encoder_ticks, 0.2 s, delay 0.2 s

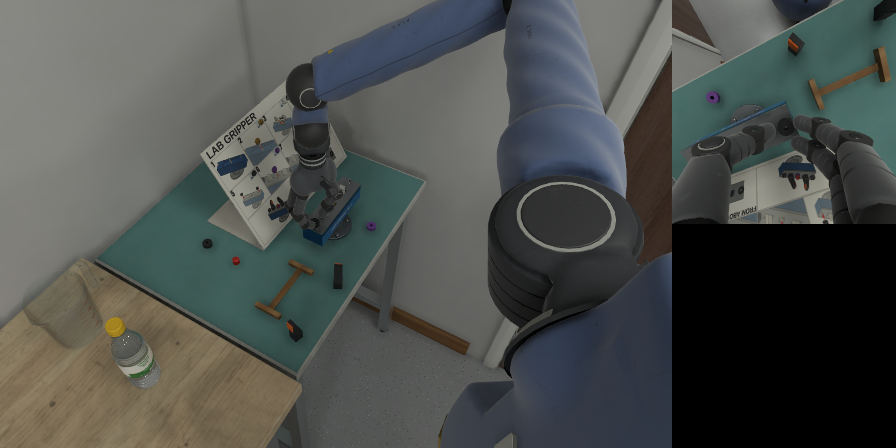R joints 77 108 -104 113 -65 -7 65, 318 -771 128, 0 0 -100, 88 48 0, 21, tips 0 -23 176, 15 21 178, -15 21 178. Torso joints 910. Base. Camera 313 60 1071, -4 -65 -76, -100 5 0
2929,3275,870,3337,1307,1973,2789,21,0,-23,176,15,21,178,-15,21,178,910,0,0,2048

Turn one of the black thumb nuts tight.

2894,3268,890,3332,1322,1977,2285,21,0,-23,176,15,21,178,-15,20,178,913,0,0,2048
